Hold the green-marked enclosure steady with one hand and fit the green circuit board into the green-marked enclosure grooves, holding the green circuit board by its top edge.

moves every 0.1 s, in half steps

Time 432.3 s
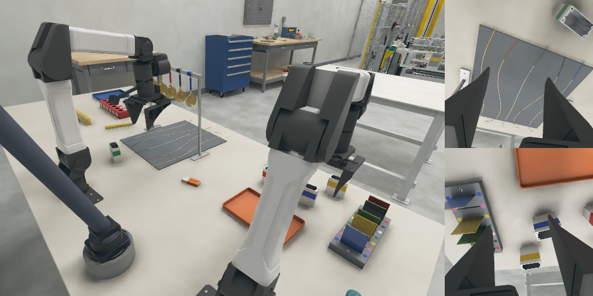C528 R564595374500600501423499563075 L434591450500600499422500563075

R500500500500500500490 L500500500500500500495
R503500500500504500500 L497500500503496500500
R507502499500510503473 L494502500507492499487
R515504495498522507500 L487506501514482498500
R523506493498536510477 L482508500523472499493
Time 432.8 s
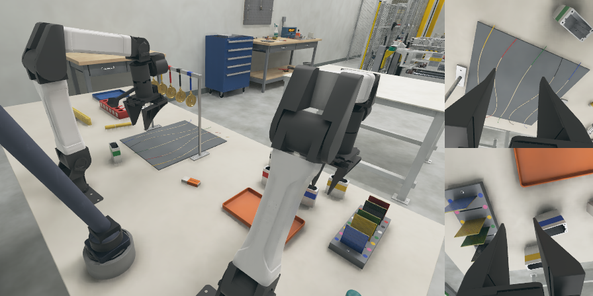C528 R566596374497600500429498570027 L433592450501600505418498557053

R529506494498548513500 L474510501530462498500
R533506492499556514500 L470512499534454497500
R536506493502560514500 L469512498536452498500
R540508491505560515500 L466512498537450500500
R540508491506560513500 L466512498538450501500
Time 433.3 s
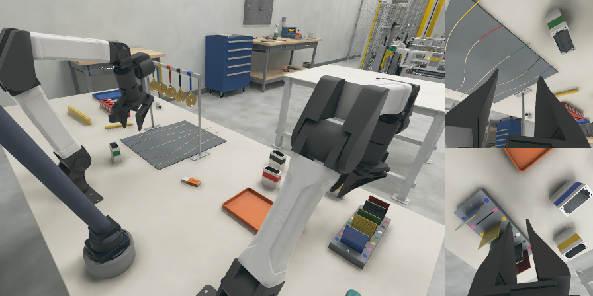C528 R575597372488599505467491594020 L426594450495595532403488522053

R540508491506560513497 L466512498538450501500
R539506490505560515500 L466512498538452501500
R540506491504560517500 L465512496538452501500
R540506491506560519500 L464512495540450503500
R540506491506560519500 L465512493540450503500
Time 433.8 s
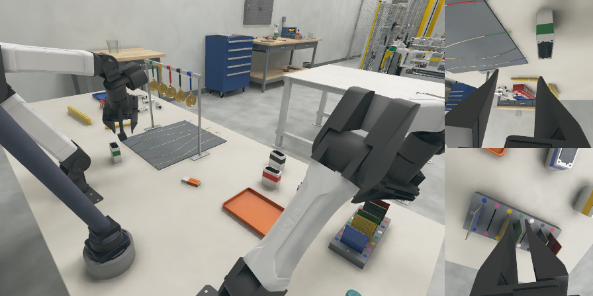C528 R584599369481597517516486598017 L418597449477581554403487478053

R539508490504560520500 L467510492538452504500
R540508489503560521500 L467510492534456505500
R540508489503558521500 L472508492528464505500
R537506491503552521500 L479506494520474504500
R529504494502542517500 L487502498513484502500
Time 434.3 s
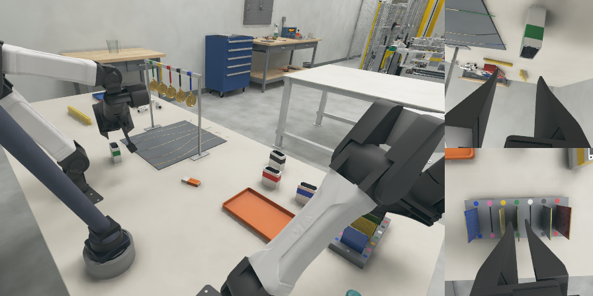C528 R593600366476593529559490580017 L412599448458567562414493450053

R520502496502532511500
R513502497501520507500
hold
hold
hold
R500502497501502502500 L493510501504500505500
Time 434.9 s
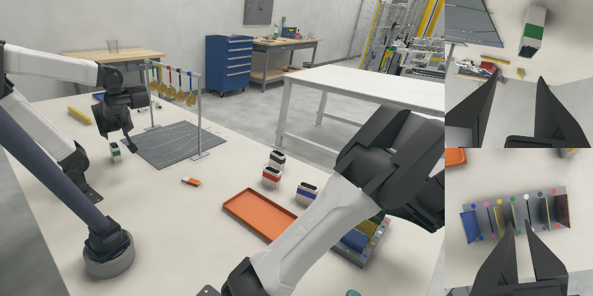C528 R595601365476592531568493573017 L412599448457566562415494448053

R502508493501502504500 L490520501507500508500
R501514489500502506500 L487534503508500509500
R499520487498502507500 L488546505509498511500
R498524491498500507500 L491550505509498508500
R499526496498500507500 L494546502
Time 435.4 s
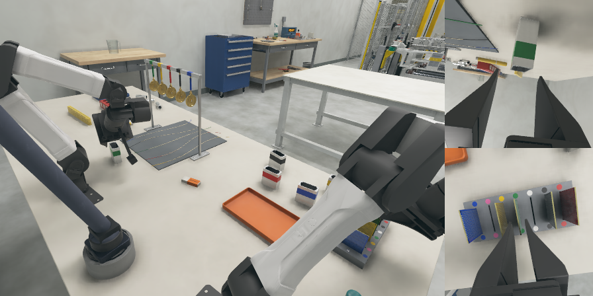C528 R595604363473591531569496572017 L410608448453560565415491447053

R500520497497500505500 L497534503
R500514500 L498522501
R502508499 L498512501
hold
hold
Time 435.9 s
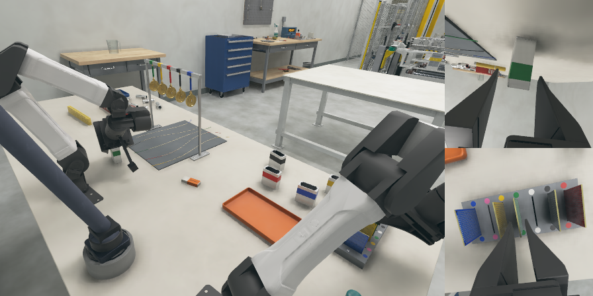C528 R595606363471591530569499572017 L409613448453559565416491447053

R500504500498500501483 L500500503501500502460
hold
R502502499500500500500
hold
hold
hold
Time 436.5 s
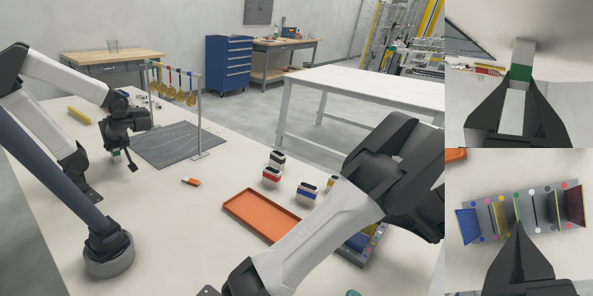C528 R595607363470591530569499572001 L409613448452559565416490447024

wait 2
R502498499502500499500 L501492502
R502490499502500496500 L503484500501504502500
R501476502503500492500 L513476497500510500500
R503462503506500489500 L522472492500522500500
R498452510508500488500 L538472483500536500500
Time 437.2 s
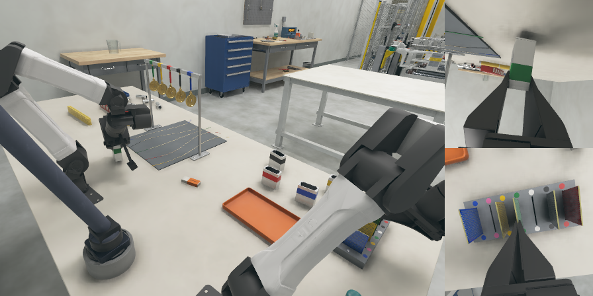C528 R595603363473591531569496572001 L411610447457559568412491453024

R490446519509500489500 L553476475500550500500
R472446532508498493500 L565482468500560500500
R451450548506496498500 L571484462500564500500
R429456556504492502500 L572486458500566500500
R414466556501488504500 L573488455498566501500
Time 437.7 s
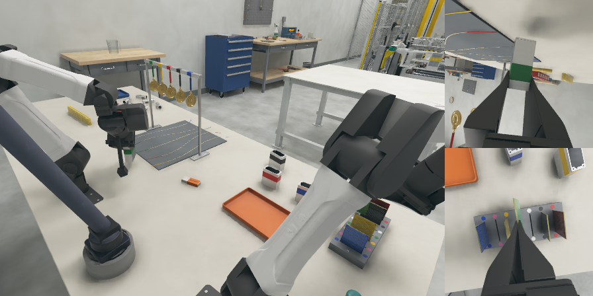C528 R587592371477591534566489574001 L426606440493560580400491498024

R401478551501480507500 L574490451500568500500
R395488546501474507500 L572492448500566500500
R388492545501470507500 L572496445502566499500
R387494540501468507500 L572498443500566500500
R385496536501466507500 L571496441499568498500
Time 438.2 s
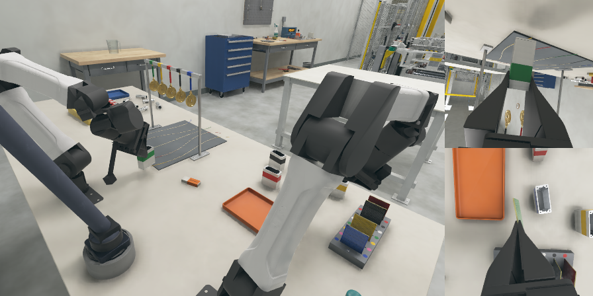C528 R563589382465589528550492586001 L443605427535562571414491550024

R386496533501466507500 L571496438500568497500
R386494530501468507500 L568498435500568497500
R388492526502468506500 L569500432502568499500
R385492523502466506500 L566502429500568497500
R384494522500466506500 L563502426502568496500
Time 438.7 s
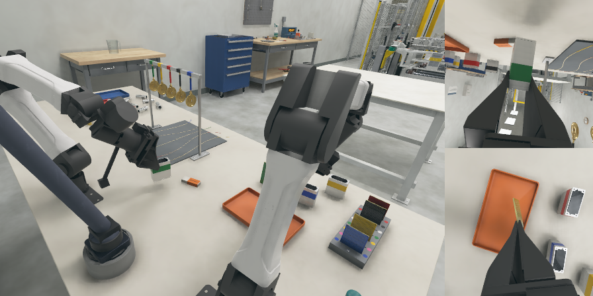C528 R536588389454587517525494597001 L457606411566563541453492588024

R384494519500468506500 L556500430502564496500
R383492514500468506500 L551500434500558497500
R384492510498468507500 L540498449499544496500
R386494509498468507500 L529498464499530496500
R395496507498472507500
